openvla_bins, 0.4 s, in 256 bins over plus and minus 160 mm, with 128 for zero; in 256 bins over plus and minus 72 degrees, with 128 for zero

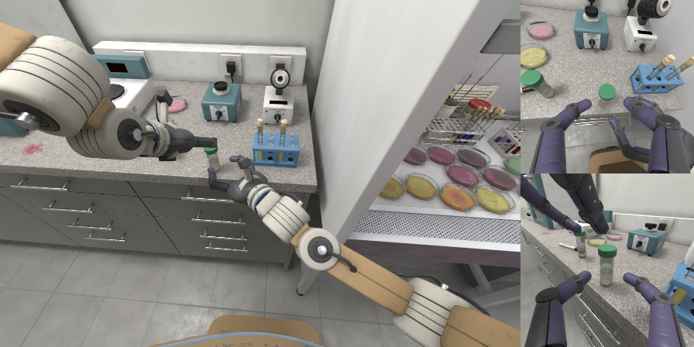R -94 -20 563, -61 -45 66, 79 -47 40, 47, tips 0 -32 146, 0 32 147. L -143 -67 513, 22 -7 97, 97 -1 -22, 47, tips 0 32 146, 0 -32 147. Camera 481, 0 -65 -76

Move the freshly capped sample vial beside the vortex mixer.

128 128 128 128 128 128 96 128 128 128 128 128 128 128 129 126 138 128 147 95 128 128 128 128 128 128
